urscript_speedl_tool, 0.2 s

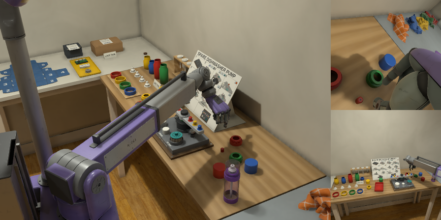R 206 872 1374, 0 100 0, 69 0 -72, 10, tips 14 27 122, 15 68 123, 6 36 87, -8 31 78, -18 33 70. Base. Camera 1856, -2 50 87, 100 5 0

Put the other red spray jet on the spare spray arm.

speedl(in_tool([-0.008, 0.040, 0.183, 0.01, 0.00, 0.86]), a=5)
rq_move(228)
set_thumb([0.000, 0.000, 0.000])
set_index([0.000, 0.000, 0.000])
set_middle([0.000, 0.000, 0.000])
set_ring([0.000, 0.000, 0.000])
set_little([0.000, 0.000, 0.000])
set_base([0.000, 0.000, 0.00])
